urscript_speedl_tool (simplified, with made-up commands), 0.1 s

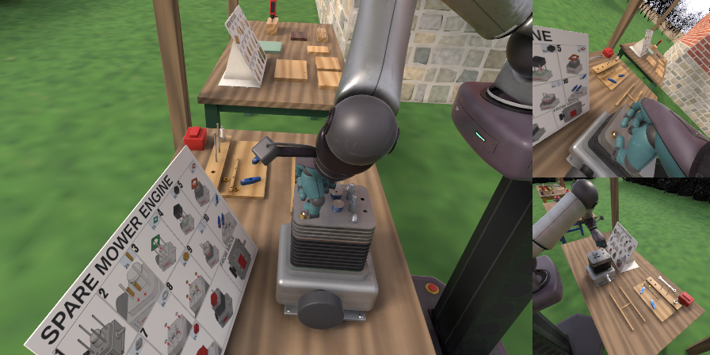R 78 390 454, 0 100 0, -13 0 99, 6, tips 17 31 107, 18 62 108, 7 43 74, -10 40 66, -21 40 59. Base. Camera 628, 1 59 81, 100 -3 0

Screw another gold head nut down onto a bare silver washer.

speedl(in_tool([0.002, -0.002, -0.016, 0.00, 0.00, 0.00]), a=5)
rq_move(236)
set_thumb([0.000, 0.000, 0.000])
set_index([0.000, 0.000, 0.000])
set_middle([0.000, 0.000, 0.000])
set_ring([0.000, 0.000, 0.000])
set_little([0.005, -0.009, 0.014])
set_base([0.000, 0.000, 0.00])
